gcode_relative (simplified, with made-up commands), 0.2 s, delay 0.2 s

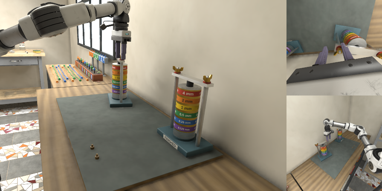R 800 81 1139, 0 0 -100, -39 92 0, 43. Base. Camera 698 -916 1264, 21 93 -30, 98 -20 5

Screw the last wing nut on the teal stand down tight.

G91 G1 X-5.0 Y3.2 Z0.0 A0.0 B0.0 C0.0 S30.3
